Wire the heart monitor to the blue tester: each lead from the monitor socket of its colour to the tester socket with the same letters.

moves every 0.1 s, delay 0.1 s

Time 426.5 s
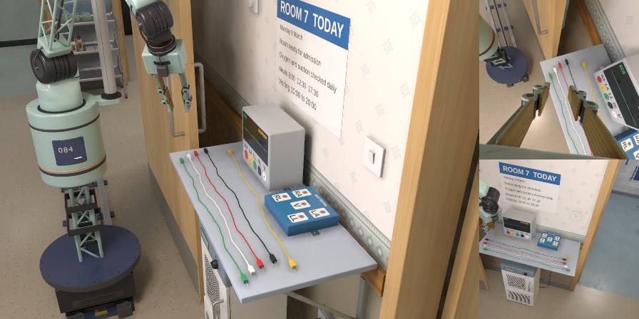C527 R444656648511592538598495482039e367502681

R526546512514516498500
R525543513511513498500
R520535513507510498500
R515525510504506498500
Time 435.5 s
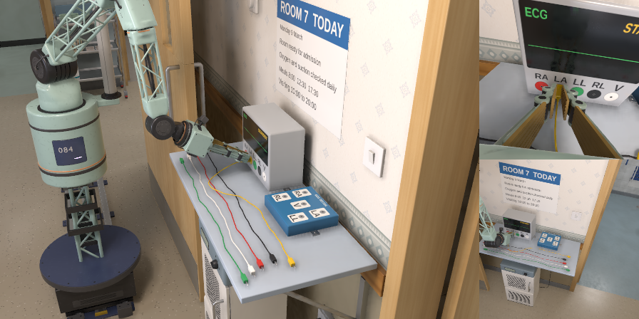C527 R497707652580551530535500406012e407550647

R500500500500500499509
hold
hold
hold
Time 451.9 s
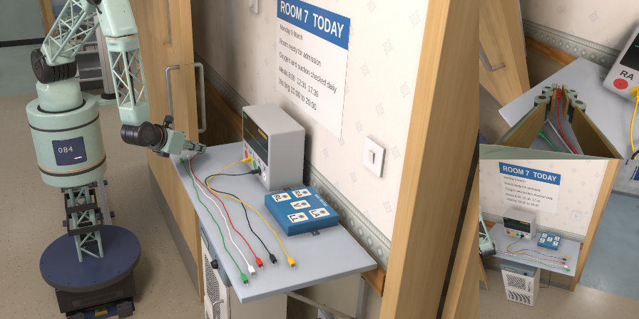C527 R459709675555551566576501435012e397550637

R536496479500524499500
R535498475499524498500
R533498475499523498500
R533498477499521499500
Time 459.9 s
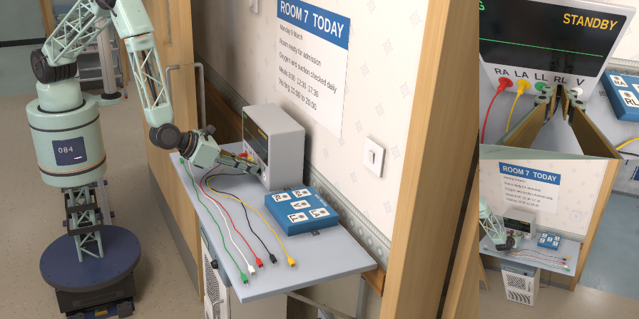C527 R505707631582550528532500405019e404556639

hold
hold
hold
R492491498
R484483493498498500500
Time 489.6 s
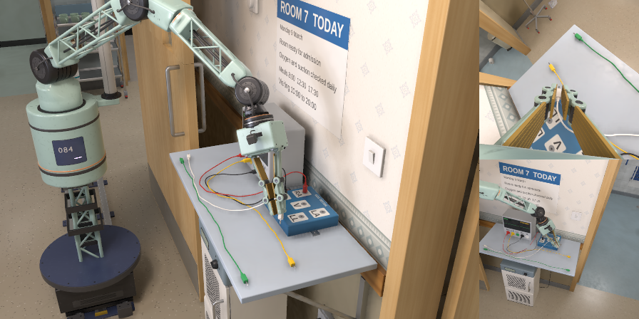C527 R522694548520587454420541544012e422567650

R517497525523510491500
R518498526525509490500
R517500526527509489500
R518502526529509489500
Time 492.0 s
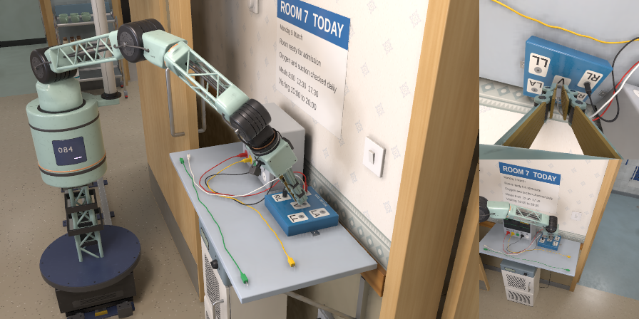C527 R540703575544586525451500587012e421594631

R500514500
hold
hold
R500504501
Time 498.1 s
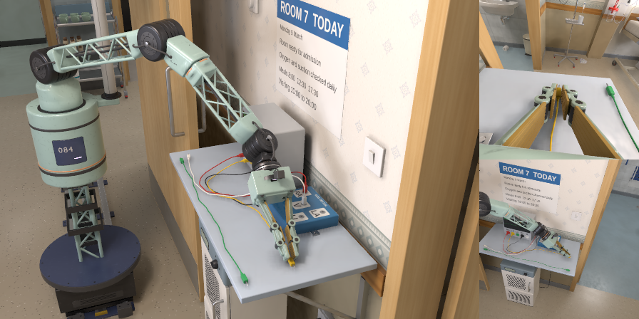C527 R529714522521558421403502475012e434596645

R506482514510508491500
R508483517515512488500
R511485518517513486500
R513487519517513485500
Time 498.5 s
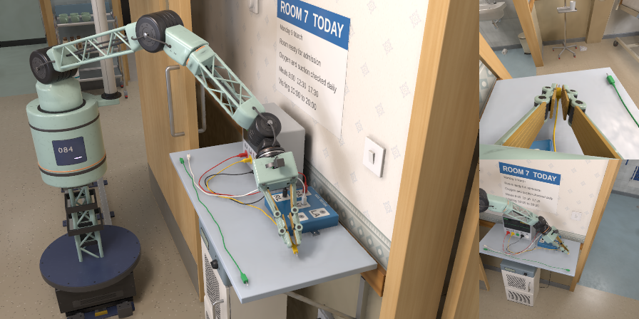C527 R532707528520568430403522493012e433589647

R513489519517513484500
R513490519518514484500
R513488519519514484500
R514490520521514484500
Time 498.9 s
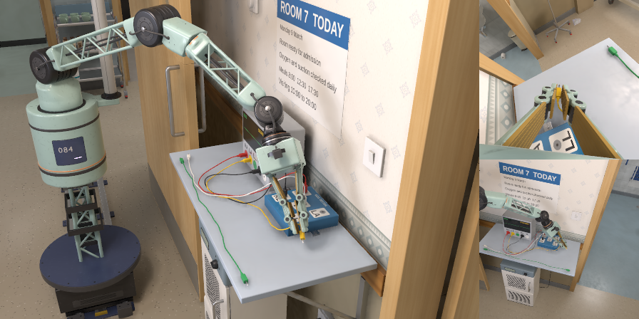C527 R538702537524579444412542522012e431586648

R514491520522514484500
R514491521524514485500
R514491522525514485500
R514491523527514486500
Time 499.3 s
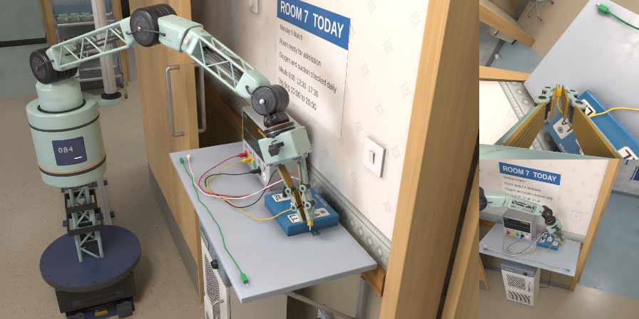C527 R543698545530588462428547552012e429586645

R514492524529514486500
R514494524531513487500
R513495524532512487500
R512499522531511488500
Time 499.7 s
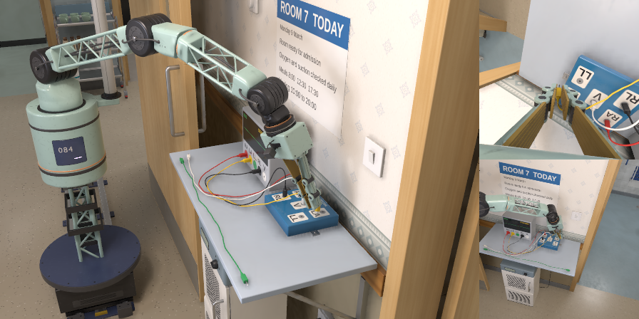C527 R549694557542591496454525585012e426595636

R511502520528510488500
R509509514521508491500
R504514509514505494500
R502510504507502496500
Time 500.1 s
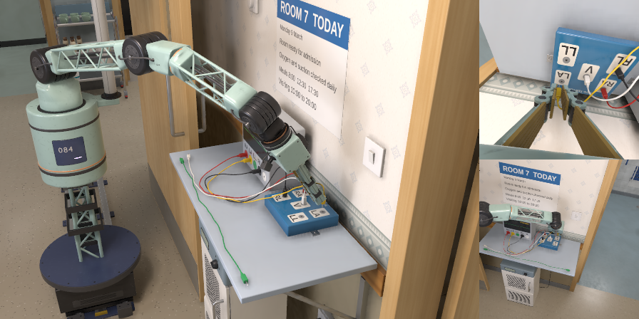C527 R553696563552584515467503594012e424604630

R500504501
hold
hold
hold
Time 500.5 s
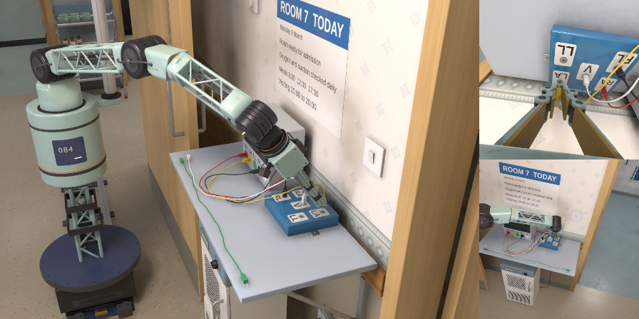C527 R553698564554582518468501595012e423606628

hold
hold
R500504500501500500500
R500507500502500500500
R500509500
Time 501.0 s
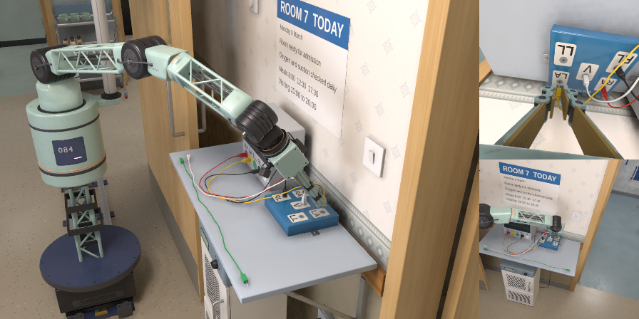C527 R553699564554582519468500595012e423609628

R500508499
R500510499
R500512500
R500512500
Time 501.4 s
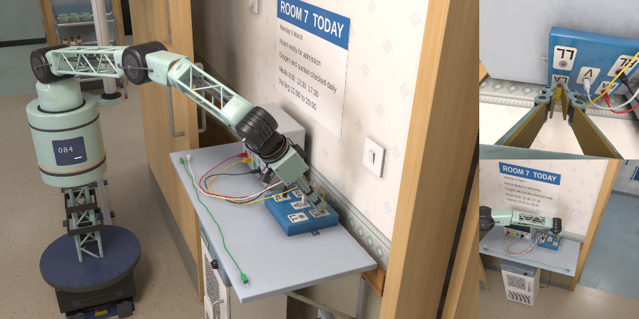C527 R553703563554582520467499595012e423611627

R500513500
hold
R500509501
hold
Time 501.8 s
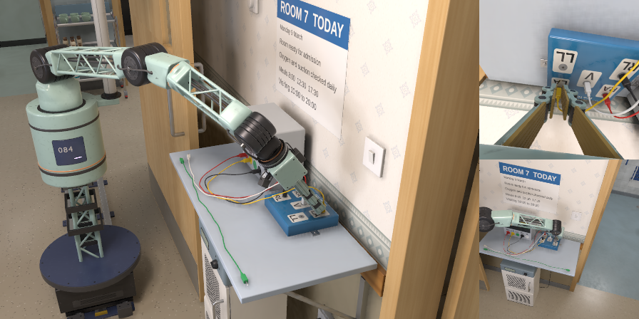C527 R553705563555581520467499594012e423612627

hold
R500504501
R500500501
R500499501
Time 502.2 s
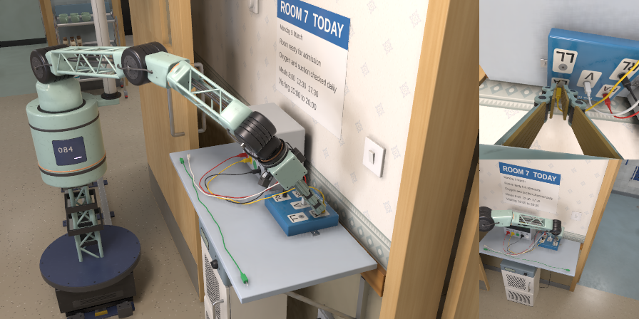C527 R553705563555581520467499595012e423611627

hold
R500499500
hold
R500499500500500500510
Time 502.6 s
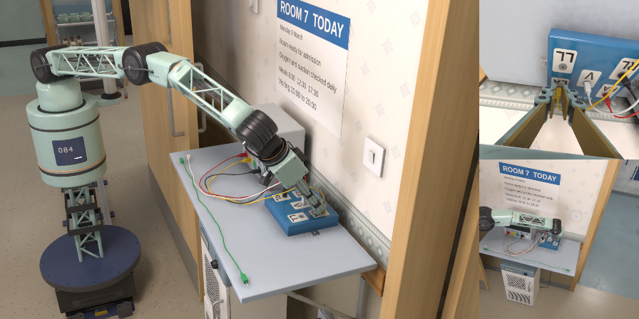C527 R553705563554582519468499595012e423612627

R500499500500500500509
hold
hold
hold
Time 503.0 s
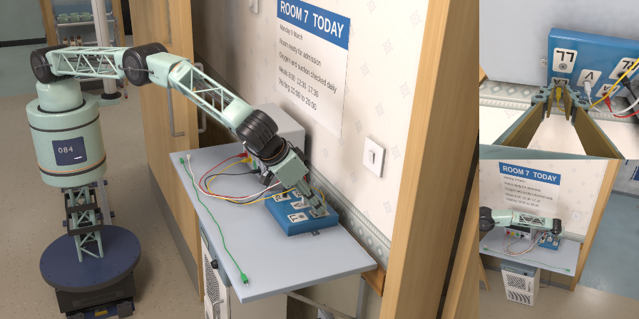C527 R553704563554582519468499595021e424612627

hold
R493494498
R485488494499499501500
R476483488491496504500
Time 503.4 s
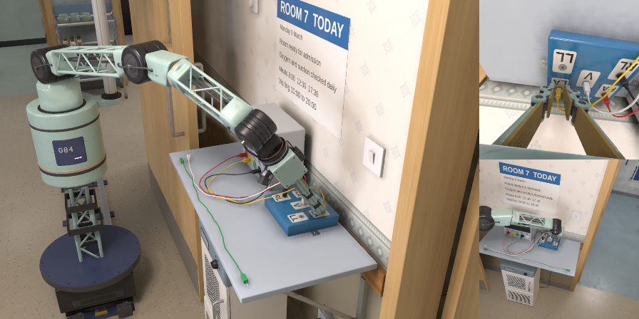C527 R550702562554582519467500594021e422607627

R474487483483493508500
R475488483477491511500
R477494480474490513500
R479497481473490514500
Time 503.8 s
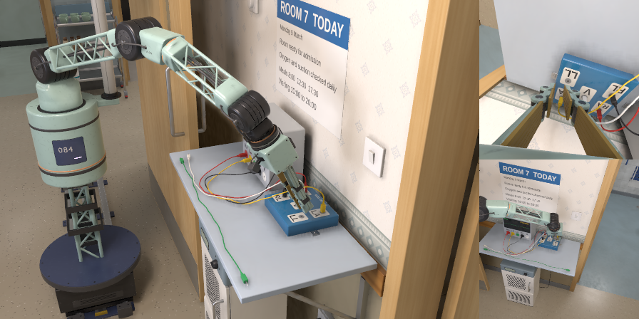C527 R539697554543590499454523586021e420589632

R479497480472489514500
R480498480472488514500
R480499479473488514500
R480501478475489514500
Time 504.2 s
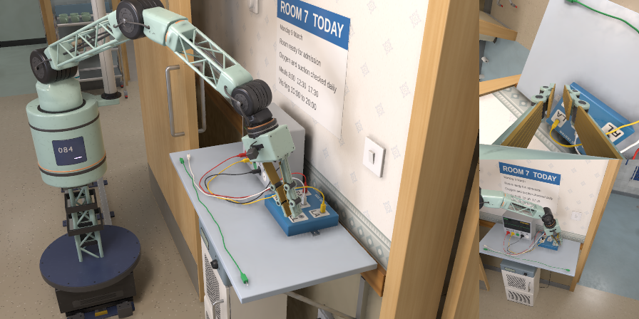C527 R531697546531591473437541566021e421578639

R480501479478489513500
R480502479480488513500
R480503479481488512500
R481504480482489512500
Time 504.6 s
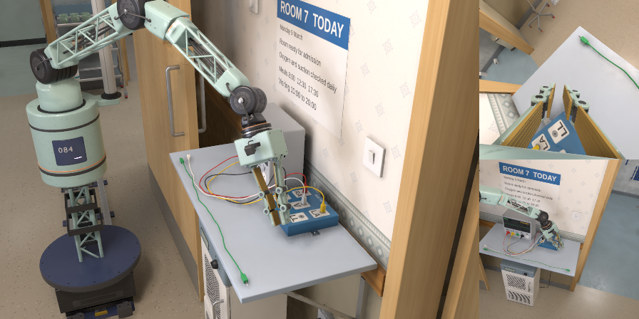C527 R521697535524583449418545534021e421571644

R481505480484490511500
R482505480485490511500
R482505480486489511500
R482506480487489511500
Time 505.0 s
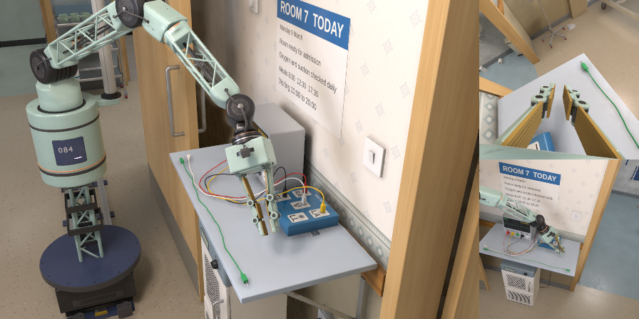C527 R512699526521573435407536510021e420571643

R482506480487490510500
R482506481487490510500
R483506482488490510500
R483507481488490509500
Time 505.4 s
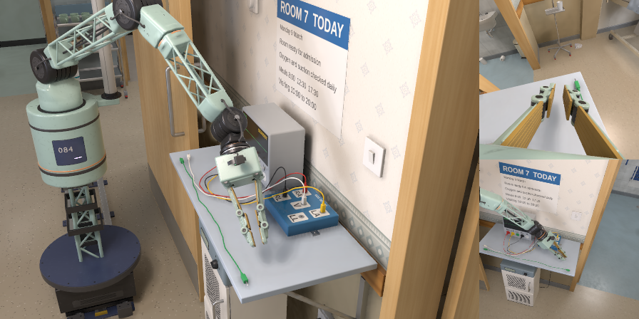C527 R505702519522565427403524491021e418572641

R482508479488490509500
R482510478487490509500
R485511480488491509500
R490513484491493506500
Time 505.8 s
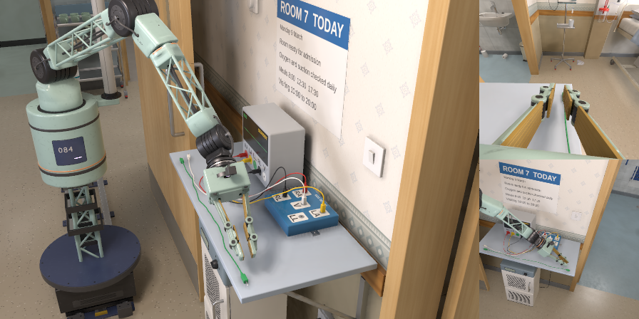C527 R497706508526553420404505472021e415577634

R495511489494496504500
R498505495497498502500
hold
hold
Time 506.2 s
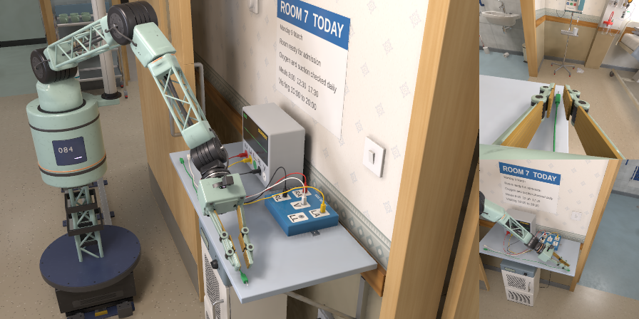C527 R496709506528550418405500468021e415581631

hold
hold
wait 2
R500509498
R501517497
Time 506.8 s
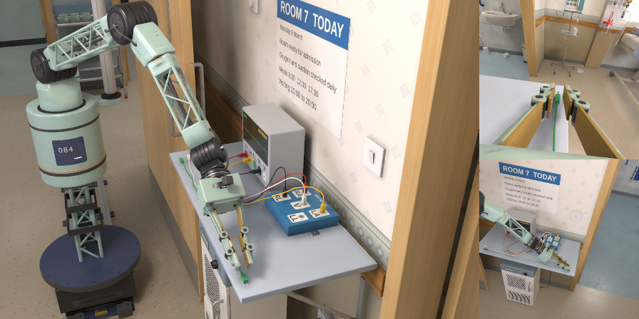C527 R496709505528550418405500468021e415582631

R501517498
R500509500
hold
hold
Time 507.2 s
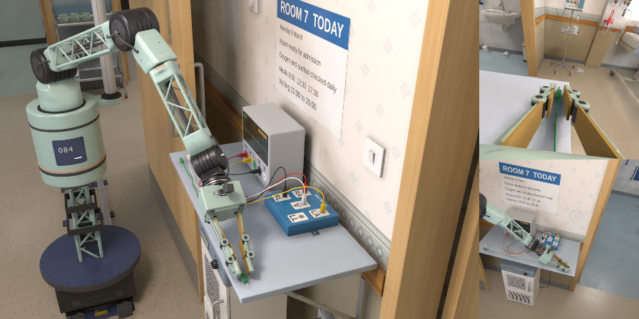C527 R496715505528550418405500468021e416585630

hold
hold
R500501500500500500479
hold
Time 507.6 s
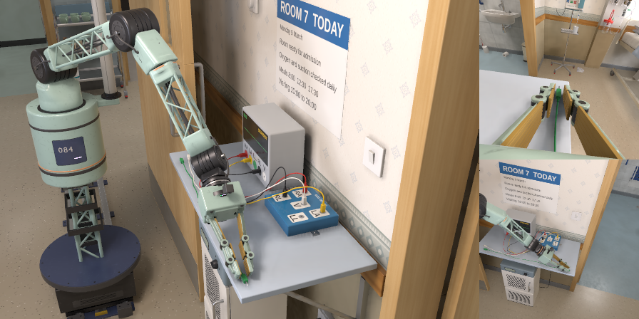C527 R496715505528550418405500468021e416586630

hold
hold
R500499501501500499500
R503493505502502498500
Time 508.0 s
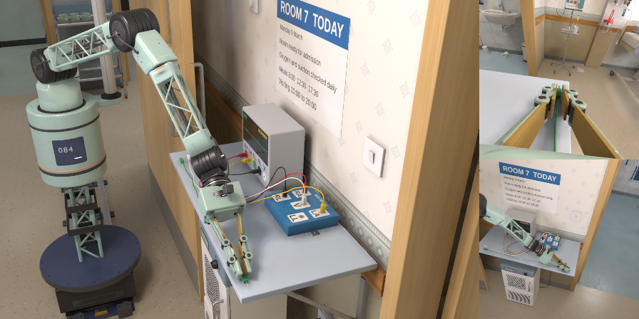C527 R496716505528550418405500468012e416586630

R506486509504505496500
R511483515509509493500
R514484519512511491500
R516486520513512490500
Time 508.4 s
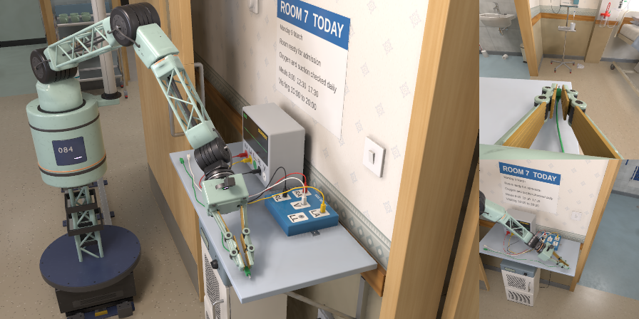C527 R499710510525555420403511477012e418579635

R517489519512512490500
R518491519512512490500
R517491518512512490500
R516492517512511490500
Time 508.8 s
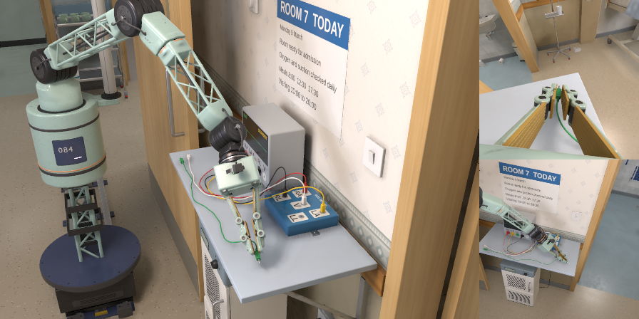C527 R507705518520565427404529499012e420575641

R516493518512511489500
R516493518512511489500
R516493517513511490500
R516493517514511490500
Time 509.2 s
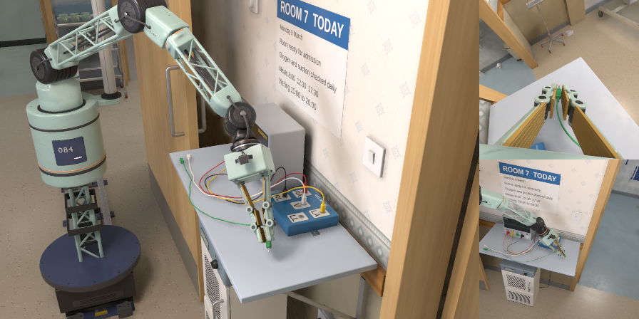C527 R513702525519573435410540519012e421574643

R516493518515511490500
R516493519516511489500
R516494520517511489500
R516494520519512489500
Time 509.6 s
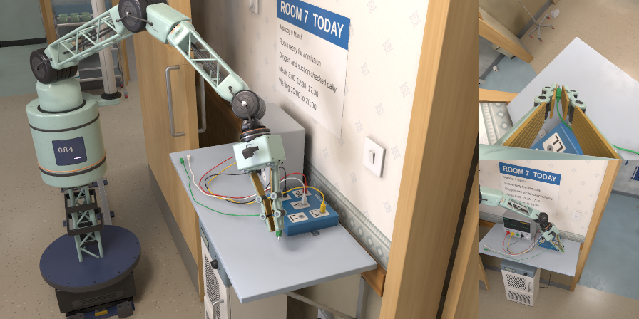C527 R521698535521584450424546547012e422574643

R516493521521512489500
R516494522524512488500
R515495523526512487500
R514496522528511487500
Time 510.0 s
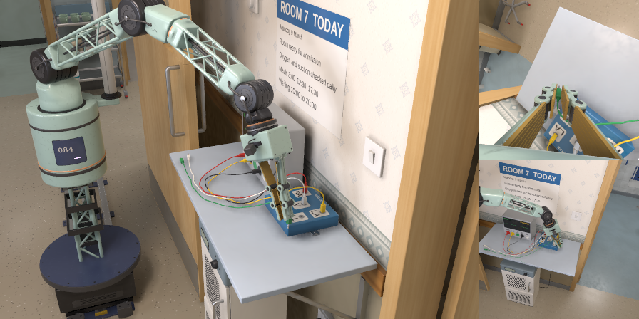C527 R528695545527593473443538573012e421579639

R513496522528510488500
R512500521528510488500
R511505519526509488500
R507511513520507491500
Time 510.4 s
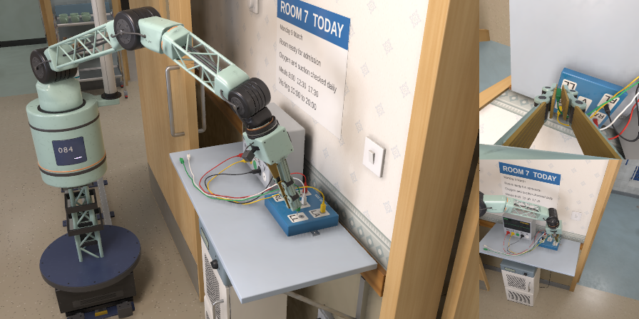C527 R534694554538593500460516590012e419587632

R503514508513504493500
R501512504507502496500
hold
hold
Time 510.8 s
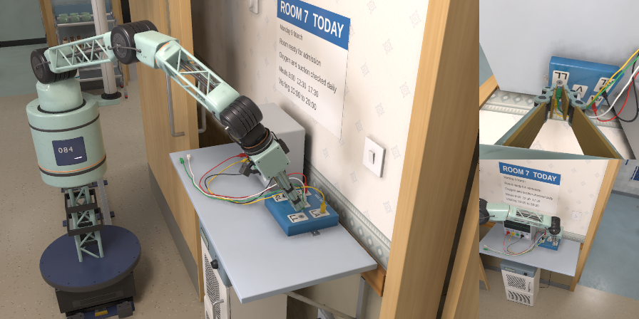C527 R536698558548586516467500595012e416595626

hold
R499501500
hold
hold
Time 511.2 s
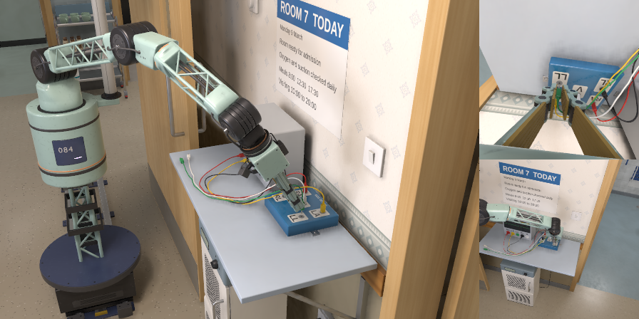C527 R536698558547586516467500595012e416595626

R499504499501500500500
R499508499
R500509499501500499500
R500508500
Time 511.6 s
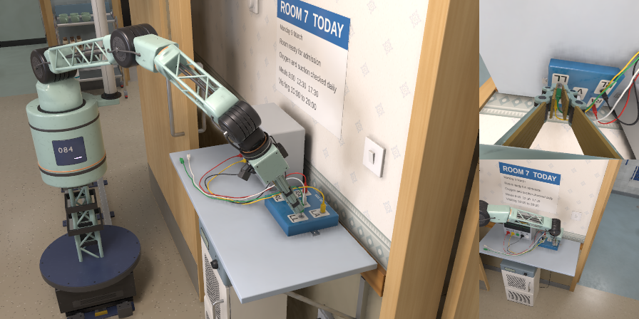C527 R536701558547586517467499595012e416597625

R500509500
R500512500
R500513500
R500513500
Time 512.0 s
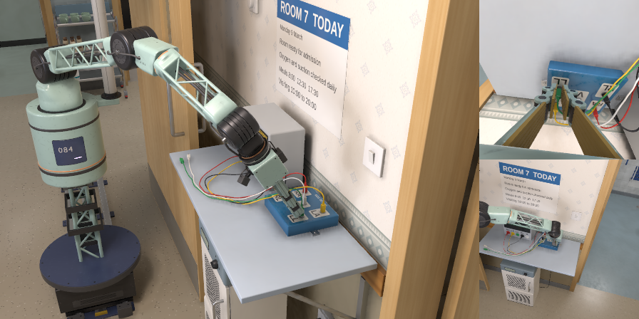C527 R536704558549585518467499595012e416599624

R500513500
hold
hold
R500504501
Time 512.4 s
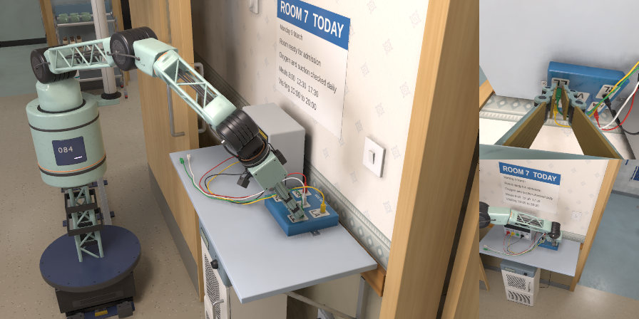C527 R536705558549585518467499595012e416599624

R500500501
hold
R499499500
hold
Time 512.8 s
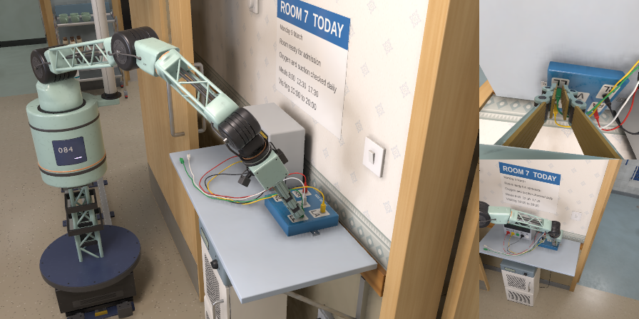C527 R536705558548586517468499595012e417599625

hold
R499499500500500501510
R499499500500500501509
hold
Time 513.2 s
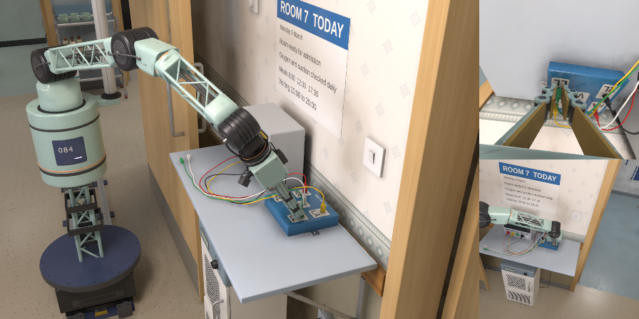C527 R536705558548586517468499595012e417599624

hold
R500500500
hold
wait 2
R493493498500500500503
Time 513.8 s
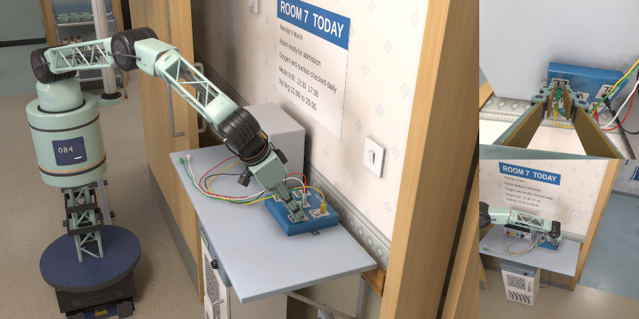C527 R536705558548586517468499595021e417599624

R484486498501501500500
R473482508505505504500
R466488521509510508500
R464494533513513512500
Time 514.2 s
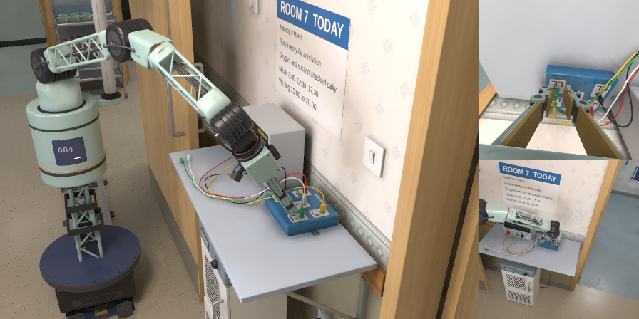C527 R527699559546587519473493596024e412585626

R463498539516515514500
R465504543517516515500
R466505545518516516500
R467505546518515516500
